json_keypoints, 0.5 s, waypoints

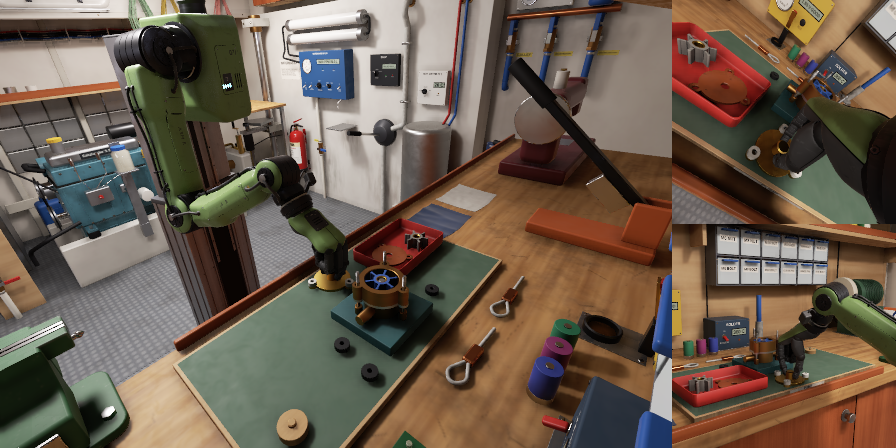R 498 -224 935, 0 0 -100, 97 -25 0, 10, tips 15 30 125, 15 65 126, 6 44 74, -10 40 66. Camera 772 -700 1347, -41 77 -48, 90 44 -6
{"arm": {"points": [497.6, -224.0, 1055.3, 483.2, -220.5, 935.2, 512.1, -227.8, 935.3], "thumb": [15.1, 29.5, 124.6], "index": [15.0, 65.1, 125.5], "middle": [6.3, 43.6, 74.4], "ring": [-10.0, 40.4, 66.0]}}

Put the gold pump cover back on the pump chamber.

{"arm": {"points": [497.5, -224.1, 1055.3, 487.9, -221.7, 935.3, 507.3, -226.6, 935.3], "thumb": [16.7, 48.2, 118.3], "index": [17.8, 45.9, 119.5], "middle": [6.3, 43.8, 69.2], "ring": [-10.0, 40.4, 60.7]}}
